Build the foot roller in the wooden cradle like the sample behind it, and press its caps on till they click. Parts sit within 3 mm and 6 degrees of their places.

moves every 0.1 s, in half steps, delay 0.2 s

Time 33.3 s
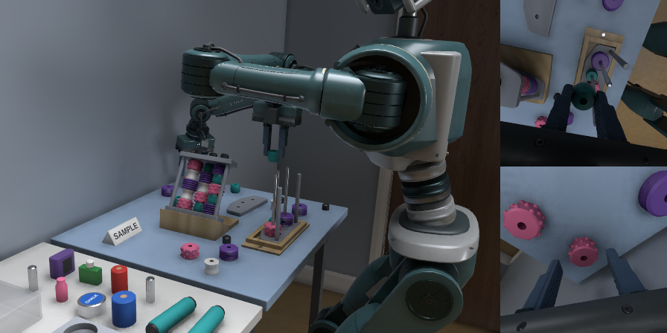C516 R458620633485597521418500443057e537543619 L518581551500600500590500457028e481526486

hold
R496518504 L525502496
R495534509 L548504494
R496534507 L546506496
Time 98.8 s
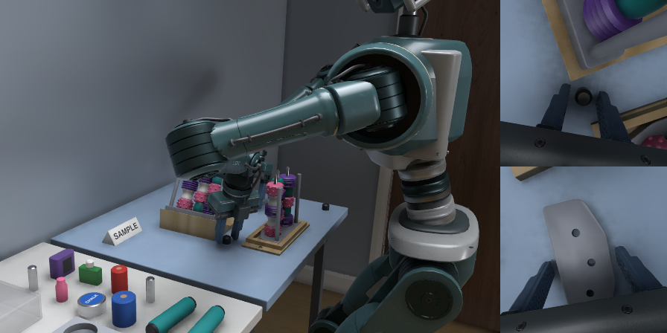C516 R502629589486596478416500554078e565542639 L491629527485597521582500557034e482552446

L499500501
R500502500
hold
hold
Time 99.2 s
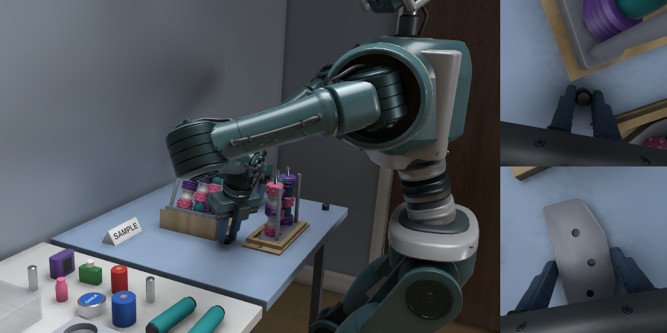C516 R502629589486596478416500554066e565542639 L491629527485597521582500557021e482553446

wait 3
R514480496 L501484496
R529456491500498500500 L502466491
R541438472501496501500 L500454482
R547430453501496499500 L496452475
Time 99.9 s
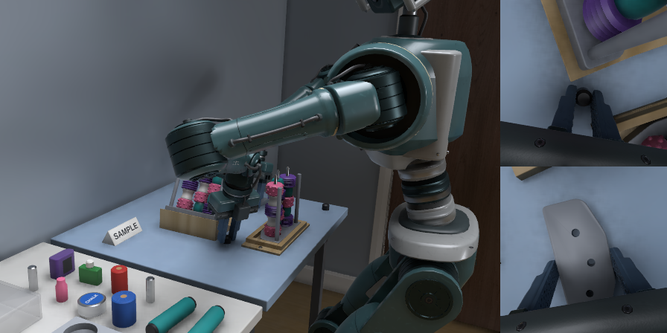C516 R503628589486597478416500554065e566542640 L491628527485597521582500557020e482552446

R540424442501494499500 L493452472
R532422440500494500500 L491452471
R522422439500494500500e480466493 L492452469e506466463
R515420438499494499500e468462488 L492452469e508464464
